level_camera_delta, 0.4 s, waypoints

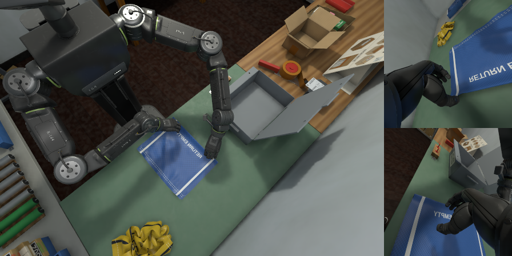R -114 857 320, -3 100 -2, 95 3 32, 44, tips 12 11 105, 18 67 105, 3 68 105, -11 68 102, -23 70 92. L 82 860 210, 6 100 -7, 42 4 91, 44, tips 12 -11 104, 18 -67 105, 3 -68 106, -10 -68 102, -23 -70 92. Base. Camera 951, 0 94 35, 100 1 0

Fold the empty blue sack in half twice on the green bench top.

R468506408501564495499t500500500i500500500m500499500r499500501l500499500 L458506523505437505499t500500500i500500500m500500500r500501500l500500500 B500500500
